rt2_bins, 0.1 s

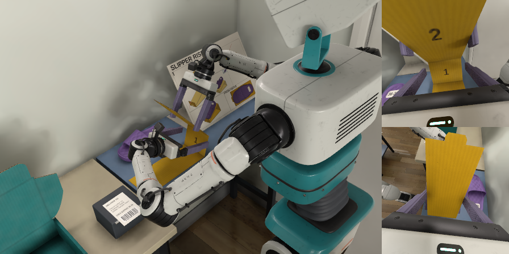R 487 104 161, -3 57 -82, 100 6 0, 111. L 489 75 69, 7 -94 -34, -100 -7 -1, 126. Base. Camera -398 766 964, 63 -49 -60, -65 -76 -6

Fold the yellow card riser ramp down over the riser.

0 128 128 128 128 128 128 56 127 145 127 137 129 127 5 128 128 128
